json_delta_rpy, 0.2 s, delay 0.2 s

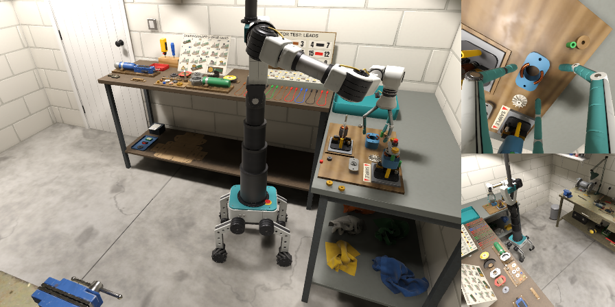R 599 -105 918, 0 0 -100, 96 -28 0, 104, tips 0 -59 199, 50 29 199, -50 29 199. Base. Camera 22 -1445 1658, -9 83 -54, 100 9 -2

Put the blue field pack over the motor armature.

{"arm": {"position": {"x": 0.2, "y": -0.5, "z": -14.3}, "grip": 0.60}}
